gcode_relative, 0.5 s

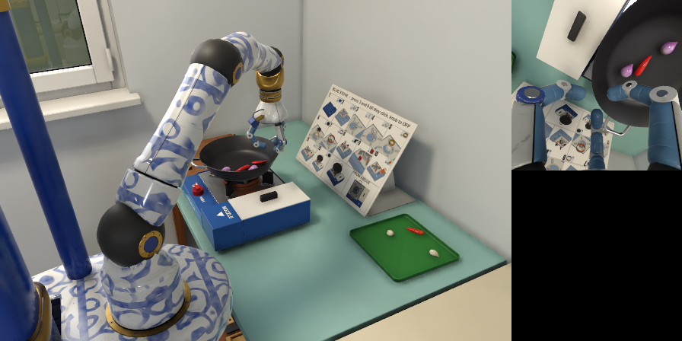R 491 363 203, 0 0 -100, -7 100 0, 32, tips 0 -24 133, 21 12 133, -21 12 132. Base. Camera 55 -609 738, 32 81 -50, 92 -39 -5

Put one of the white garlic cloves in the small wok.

G91 G1 X94.0 Y-115.8 Z0.8 A0.1 B-0.4 C-9.6 S32.9
